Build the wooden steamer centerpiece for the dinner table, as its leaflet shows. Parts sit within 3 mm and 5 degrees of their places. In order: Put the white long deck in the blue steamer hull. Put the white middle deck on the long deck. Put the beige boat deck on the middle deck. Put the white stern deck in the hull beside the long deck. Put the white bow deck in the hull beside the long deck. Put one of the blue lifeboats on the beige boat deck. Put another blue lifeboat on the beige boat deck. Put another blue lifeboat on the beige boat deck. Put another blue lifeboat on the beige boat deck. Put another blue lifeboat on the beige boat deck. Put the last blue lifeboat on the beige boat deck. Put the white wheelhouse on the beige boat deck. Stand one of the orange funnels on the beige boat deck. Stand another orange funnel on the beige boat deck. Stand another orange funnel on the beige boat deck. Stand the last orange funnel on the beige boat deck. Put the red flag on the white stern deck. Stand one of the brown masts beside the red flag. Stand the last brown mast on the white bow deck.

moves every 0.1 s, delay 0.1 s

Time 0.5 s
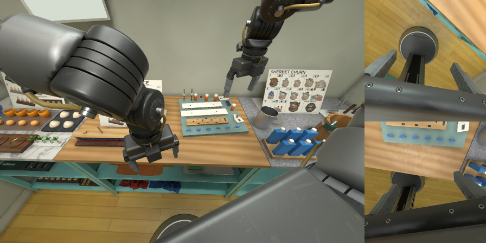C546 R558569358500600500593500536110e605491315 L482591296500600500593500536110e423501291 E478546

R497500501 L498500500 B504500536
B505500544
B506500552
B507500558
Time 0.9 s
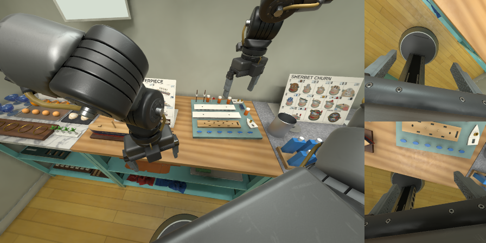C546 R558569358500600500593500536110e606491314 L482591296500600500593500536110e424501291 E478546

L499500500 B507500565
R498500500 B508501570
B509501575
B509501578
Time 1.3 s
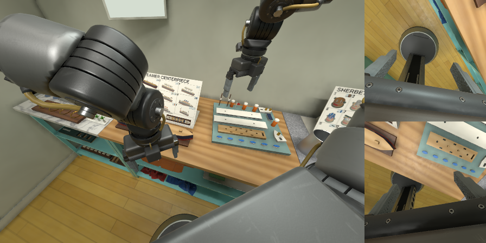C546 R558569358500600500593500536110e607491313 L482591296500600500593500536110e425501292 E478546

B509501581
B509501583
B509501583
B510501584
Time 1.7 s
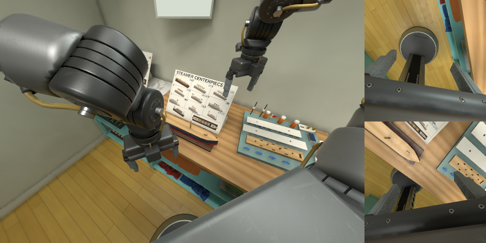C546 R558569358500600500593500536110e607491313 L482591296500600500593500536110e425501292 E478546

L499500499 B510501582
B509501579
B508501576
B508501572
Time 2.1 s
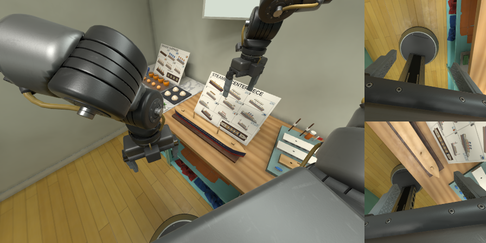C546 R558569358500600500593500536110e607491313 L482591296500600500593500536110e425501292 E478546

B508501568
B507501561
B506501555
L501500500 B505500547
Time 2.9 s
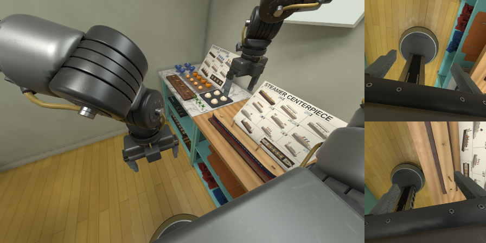C546 R558569358500600500593500536110e605491315 L482591296500600500593500536110e424501291 E478546

R502500498 B499500506
B491500501
B477500499
B462500500
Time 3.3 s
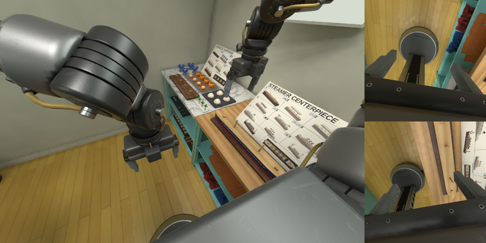C547 R559569358500600500593500536110e604491316 L482591296500600500593500536110e423501290 E478546

B450500500
B443500500
B442500500
B446500500
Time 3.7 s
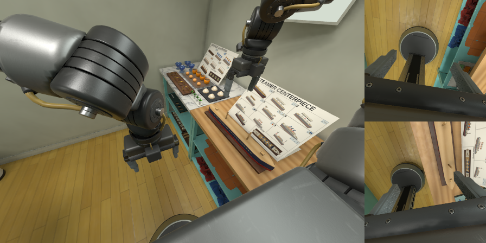C546 R558569358500600500593500536110e603491320 L482591296500600500593500536110e422502294 E478546

B455500500
B467500500
B482500500
hold
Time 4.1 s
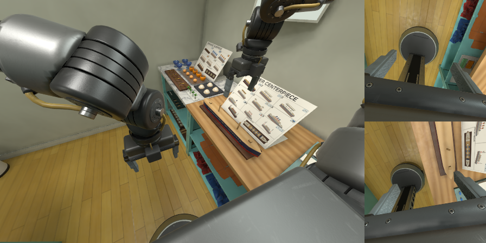C546 R558569358500600500593500536110e604492318 L482591296500600500593500536110e422502292 E478546

hold
hold
hold
hold
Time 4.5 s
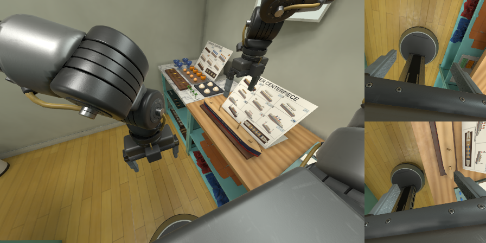C546 R558569358500600500593500536110e605491315 L482591296500600500593500536110e423501289 E478546

hold
hold
hold
E497499
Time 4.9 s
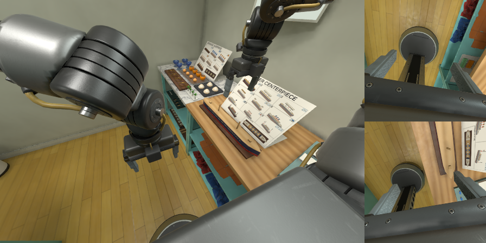C546 R558569358500600500593500536110e604491316 L482591296500600500593500536110e423501291 E478546

E479495
E449487
E415479
E389473
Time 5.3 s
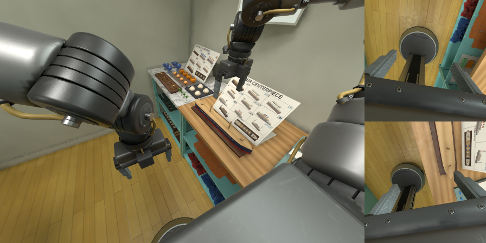C545 R543570364500600500588500547110e594492327 L475591293500600500588500547110e417502281 E472544

E379470
E389473
E416479
hold
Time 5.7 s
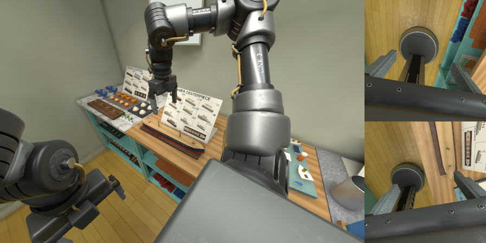C538 R477572367500600500556500583110e539494358 L449594272500600500556500583110e404504234 E444537

hold
hold
hold
hold
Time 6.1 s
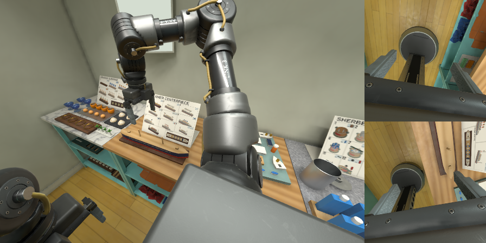C536 R461572363500600500546500589110e523495362 L445594266500600500546500589110e404505222 E437535

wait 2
R500501500 L500501500
R500505500e500505500 L500505500e500505500
R500512500e500512500 L500512500e500512500
R500519500e500519500 L500519500e500519500
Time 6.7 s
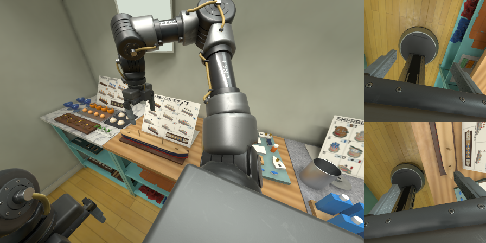C536 R461573363500600500546500589110e523494362 L445595266500600500546500589110e404504223 E437535

R500524500e500523501 L500524500e499523501
R500526500e500524502 L500526500e499525502
R500524500e500522501 L500524500e499523501
R500521499e500521500 L500521499e500521500
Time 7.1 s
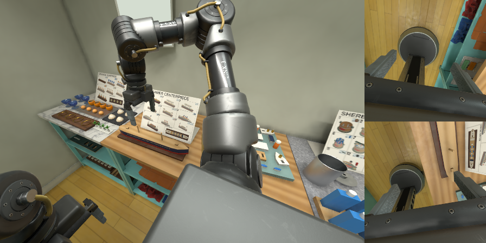C536 R461574363500600500546500589110e523494362 L445596266500600500546500589110e404505223 E437535

R500520499e500521500 L500521499e500521499
R500520499e500521500 L500520499e500521499
R500521500e500521500 L500521500e500521500
R500522500e500521500 L500522500e500521500
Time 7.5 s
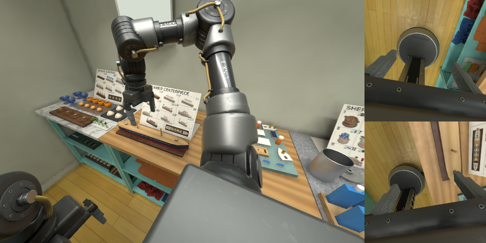C536 R461574363500600500546500589110e523494362 L445596266500600500546500589110e404505223 E437535

R500522500e500522500 L500522500e500522500
R500521500e500522500 L500521500e500522500
R500520500e500521500 L500520500e500521500
R500518499e500519499 L500518500e500519499
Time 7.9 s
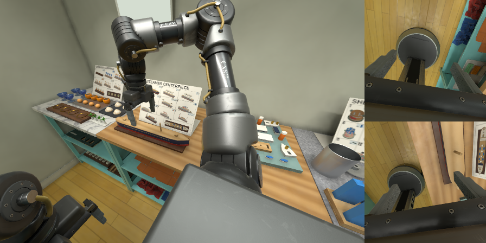C536 R461574363500600500546500589110e523495362 L445596266500600500546500589110e404505223 E437535

R500513499e501517497 L500514500e501516497
R500506500
R500501500 L500501499
hold
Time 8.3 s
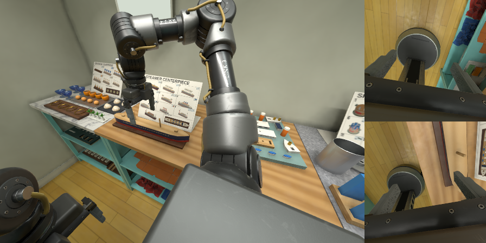C536 R461572363500600500546500589110e523495361 L445594266500600500546500589110e404505222 E437535

hold
hold
hold
R512502502500500500465e512497497
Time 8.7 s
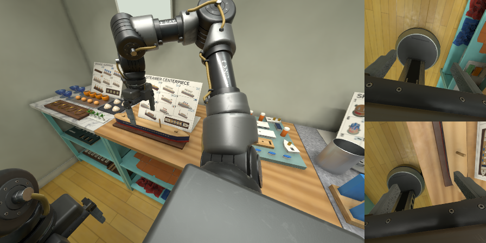C536 R461573363500600500546500589110e523495362 L445594265500600500546500589110e404505222 E437535

R526505505500499500500e525499499
R540507508e539502500
R549509511500498500500e546505500
R553510511e549503494
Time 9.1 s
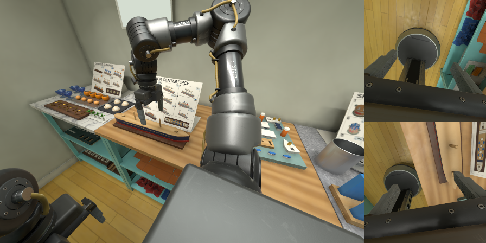C536 R473575365500600500545500589110e533495361 L445594266500600500546500589110e404505222 E437535

R553511511500498499500e548501490
R553510511e546500486
R554510511501498499500e546504486
R554510511e544505484
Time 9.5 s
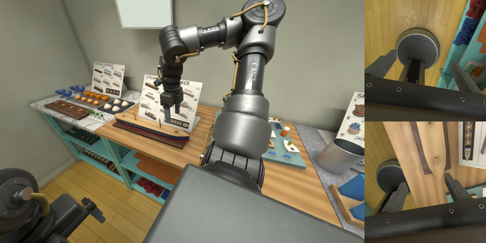C536 R494579370500600500543500590075e553496358 L445594266500600500546500589110e404505222 E437535

R554510511500498499500e542505481
R554509512e540508482
R554510511500498499500e539510481
R554510512e532501475
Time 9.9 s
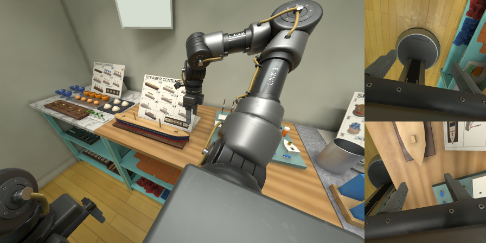C536 R516583374499600499540501592075e571500351 L445594266500600500546500589110e404505222 E437535

R554510512501499499500e528498473
R555509512501499499500e527501475
R555509512501498499500
R555509512
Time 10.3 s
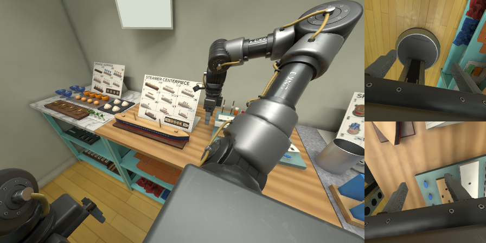C536 R538588379499600500538501592075e584501342 L445594266500600500546500589110e404505223 E437535

R554509512500499499500
R554510512500498499500
R554509512
R554509512501499499500e516511488
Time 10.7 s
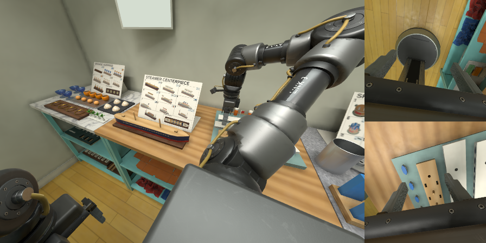C536 R560593383499600499535501594075e592504334 L445594265500600500546500589110e404505222 E437535

R555509512501499499500
R555510512501498499500
R554509512
R550508511501499499500
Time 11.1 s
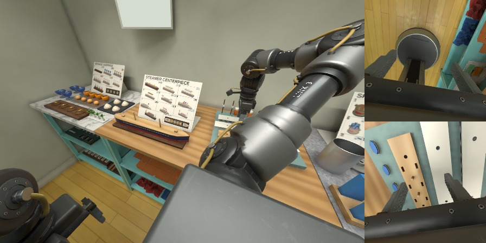C536 R582597388499600500533501594075e597508330 L444594265500600500546500589110e404505222 E437535

R546507510500499499500
R536506508
R524504506501499499500
R512501503
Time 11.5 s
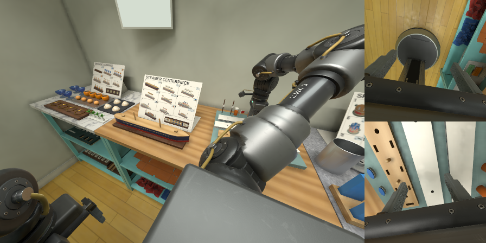C536 R599600391500600499532501595075e598511332 L444594265500600500546500589110e404505222 E437535

hold
hold
R500499500500500500500 L500500500
hold
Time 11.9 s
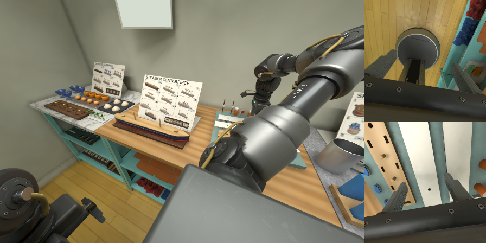C536 R601600392500600500532500595075e599511332 L445594266500600500546500589110e404505222 E437535

hold
R499512500
R498526500
R498535501
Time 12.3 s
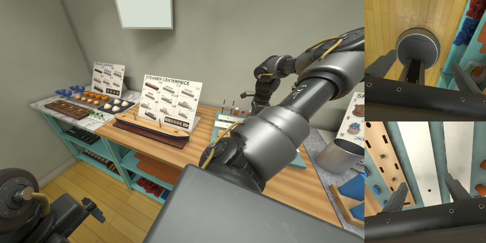C536 R601603392500600500532500595075e599512332 L445594266500600500546500589110e404505223 E437535

R498536500
R499528500
R499518499
R500508500
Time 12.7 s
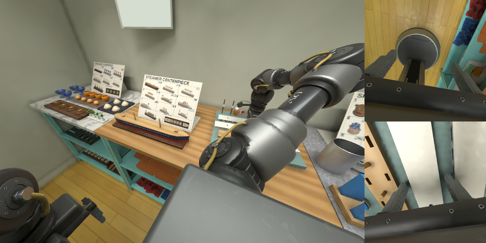C536 R600616392500600500532500595075e602520335 L445594265500600500546500589110e404505222 E437535

hold
hold
R500499499500500500472
R500499499
hold
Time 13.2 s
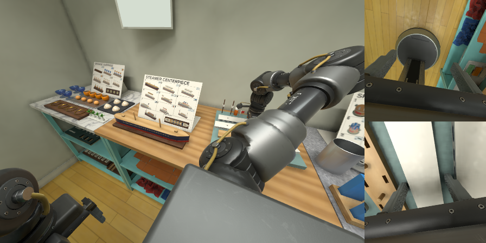C536 R600618392500600500531500595075e602521335 L445594266500600500546500589110e404505222 E437535

hold
hold
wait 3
R500493500
R500485500
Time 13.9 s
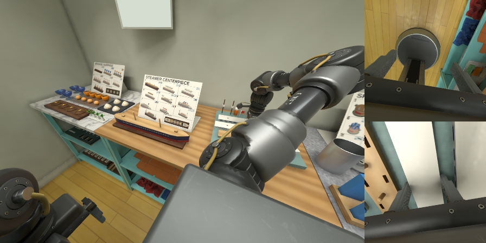C536 R600618392500600500531500595058e602521335 L445594266500600500546500589110e404505222 E437535

R500478500
R500475500
R500479499
R500485500
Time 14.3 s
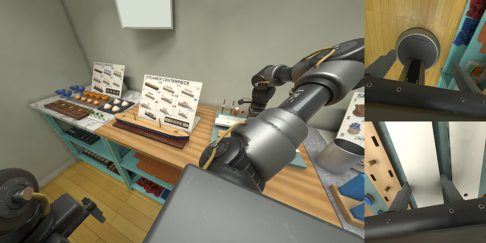C536 R600610392500600500531500595058e601517334 L445594266500600500546500589110e404505222 E437535

hold
R500497500
hold
hold
